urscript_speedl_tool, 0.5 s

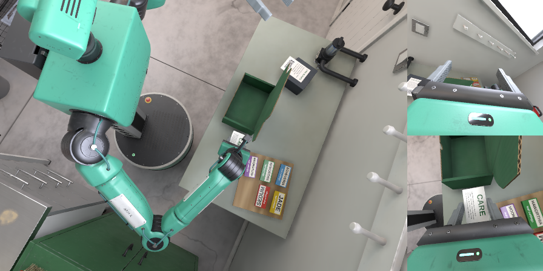R 136 938 148, 21 83 52, 92 1 -39, 54. L 192 521 436, 65 19 -73, -64 -39 -67, 110. Base. Camera 1046, 0 98 19, 100 0 0

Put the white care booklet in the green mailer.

speedl(in_tool([0.224, -0.031, 0.137, -0.06, 0.00, 0.06]), a=5) # right
rq_move(135) # right
speedl(in_tool([0.000, -0.002, -0.001, 0.00, 0.00, 0.00]), a=5) # left
rq_move(0) # left
set_base([0.000, 0.000, 0.000])
